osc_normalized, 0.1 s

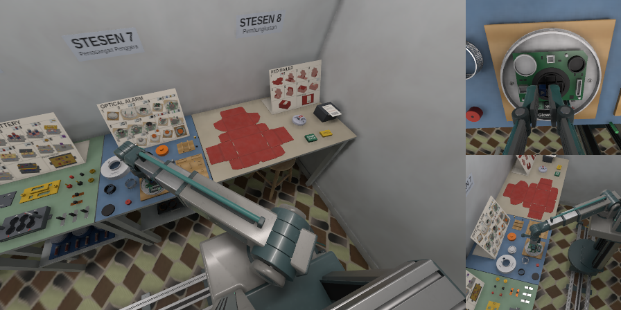R 558 402 59, 0 0 -100, 0 -100 0, 13. Base. Camera 24 145 830, 55 -21 -81, -35 -94 0

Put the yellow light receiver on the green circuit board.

[0.100, -0.110, 0.018, 0.001, -0.001, 0.022, 0.73, 0.000, 0.000, 0.000]
